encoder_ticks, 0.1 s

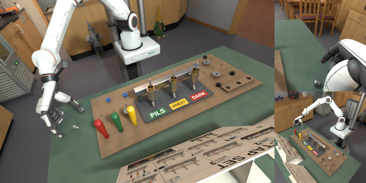R joints 55 35 93 56 35 -63, 584 -485 53, 31 28 -91, 72 -70 3, 73, tips 22 3 177, 22 133 178, 9 62 105, -14 57 94, -30 56 85. Torso joints 462. Base. Camera 1019 -262 518, -69 16 -70, 36 92 -14
2674,2447,3107,2680,2441,1328,73,22,3,177,22,133,178,9,62,105,-14,57,94,-30,56,85,462,0,0,2048

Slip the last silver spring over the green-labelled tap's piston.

2675,2453,3107,2693,2438,1316,57,22,15,177,22,122,178,9,62,105,-14,57,94,-30,56,85,462,0,0,2048
